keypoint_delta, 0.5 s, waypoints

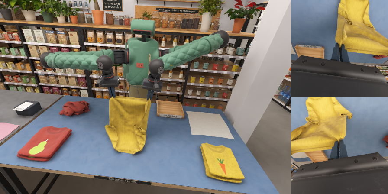R -184 425 762, 15 99 3, -98 14 11, 4. L 43 424 739, -13 99 7, -99 -14 10, 5. Base. Camera 711, 2 49 87, 100 -5 0

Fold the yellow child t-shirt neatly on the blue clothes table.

R492430445502500486493501486 L494430449492499482501501482 B500500500
